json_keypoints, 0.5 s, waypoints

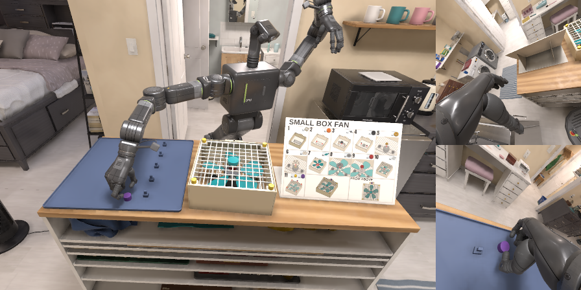R 455 -729 33, 0 0 -100, 72 -69 0, 21, tips 17 22 106, 17 72 107, 7 44 74, -10 40 66, -22 39 60. L 261 238 442, 0 0 -100, -100 0 0, 96, tips 15 12 123, 21 -106 124, 4 -106 125, -13 -107 122, -28 -104 102. Base. Camera 1130 -682 640, -76 34 -55, 39 92 3
{"right": {"points": [454.9, -729.4, 153.1, 439.8, -715.1, 33.1, 469.7, -743.7, 33.1], "thumb": [16.6, 21.5, 106.2], "index": [16.9, 72.1, 107.4], "middle": [6.5, 43.7, 73.8], "ring": [-10.0, 39.9, 65.6], "little": [-21.5, 38.7, 59.7]}, "left": {"points": [261.5, 238.4, 562.1, 203.4, 238.5, 442.2, 319.4, 238.4, 442.1], "thumb": [15.0, 12.0, 123.1], "index": [21.1, -105.6, 124.2], "middle": [4.0, -106.2, 125.3], "ring": [-12.6, -106.9, 121.5], "little": [-28.1, -104.4, 102.2]}, "base": [0.0, 0.0, 0.000]}

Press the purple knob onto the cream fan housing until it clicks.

{"right": {"points": [455.6, -729.9, 131.1, 440.7, -715.6, 11.1, 470.4, -744.1, 11.1], "thumb": [17.0, 21.2, 106.7], "index": [16.8, 71.6, 107.3], "middle": [6.6, 43.7, 73.9], "ring": [-10.0, 39.8, 65.7], "little": [-21.3, 38.7, 59.7]}, "left": {"points": [261.5, 238.0, 562.1, 203.3, 238.4, 442.2, 319.3, 238.2, 442.0]}, "base": [-0.1, -0.1, 0.000]}
